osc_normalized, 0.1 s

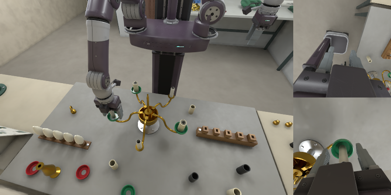R 513 -197 134, -2 0 -100, -2 -100 0, 70. L 74 412 330, 0 0 -100, 100 -5 0, 42. Base. Camera 825 47 670, -63 -15 -76, -21 98 -3

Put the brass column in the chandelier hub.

[-0.111, -0.050, 0.057, -0.001, -0.001, -0.031, -0.49, 0.000, 0.000, 0.000, 0.000, 0.000, 0.000, 0.10, 0.000, 0.000, 0.000]
